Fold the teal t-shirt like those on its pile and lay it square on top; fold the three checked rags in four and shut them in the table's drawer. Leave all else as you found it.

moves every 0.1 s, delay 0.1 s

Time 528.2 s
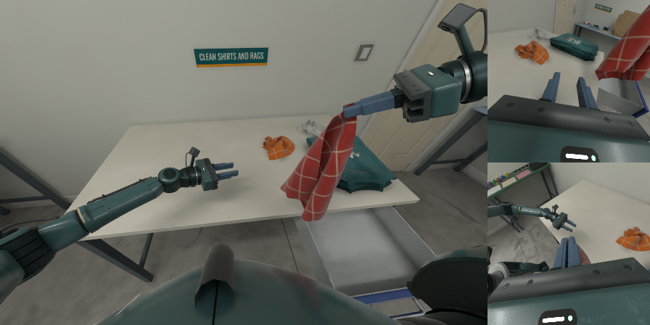C543 R553541327421550535540500592002e627567266 L495609354587522543544500410033e398583275 E493543

L522497461499506502500
L522498462499505502500
L524498464500505501500
L525500465500506501504
L527501466499506502500
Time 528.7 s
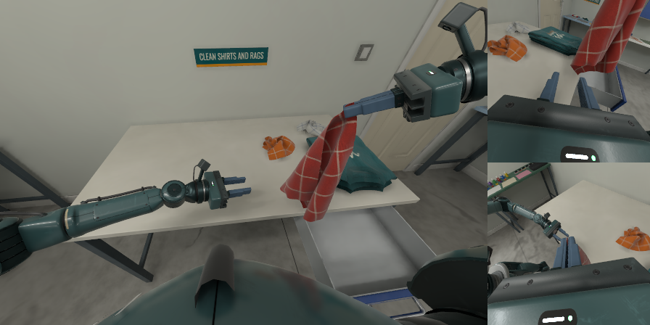C543 R553541327421550535540500592002e627567266 L506607334590525535536500407037e394576276 E493543

L528501468499506502500
L530503470499506502500
L531504471499505502503e524480527
L530505473499505503500e528484525
L529506476499505503500e528489521
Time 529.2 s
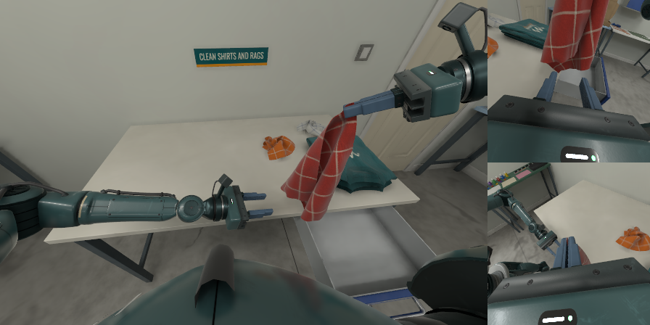C543 R553541327421550535540500592002e627567266 L522608317593528525526500403044e402566288 E493543

L524505481500504502500e525493516
L518504487500502501500e519494512
L510502493
hold
hold
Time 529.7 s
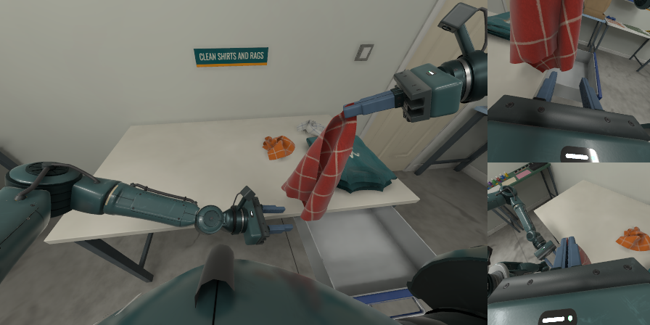C543 R553541327421550535540500592002e627567266 L533610308593531520521500402044e413562296 E493543

L499500500500501500500
hold
hold
hold
hold
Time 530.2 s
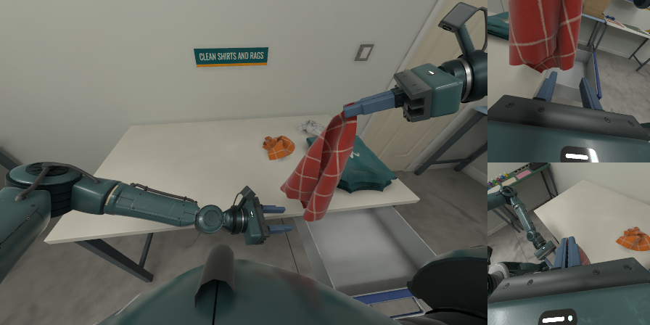C543 R553541327421550535540500592002e627567266 L533610308593531519520500402044e413562296 E493543

hold
R499498500 L496500500497499498500
R499496500 L492499499493499497500
R497494500 L487499498490499495500
R497493499 L484498497487498493497
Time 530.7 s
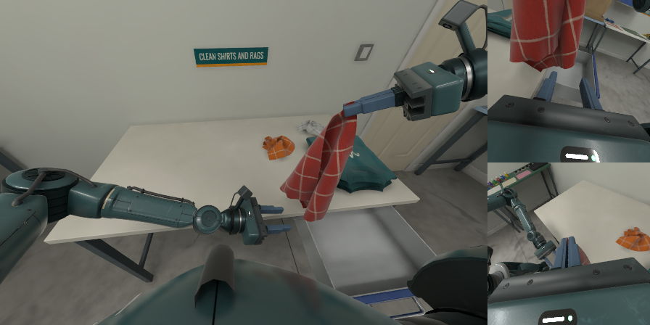C543 R553540327421550535540500592002e627566266 L531610308594530519521496402044e410565294 E493543

R496492499 L481499497485498492500
R495491498 L480498497484498492500
R495490498 L479499498484498492500
R495491499 L480498498484498492500
R495491499500500501500 L481498498484498492500
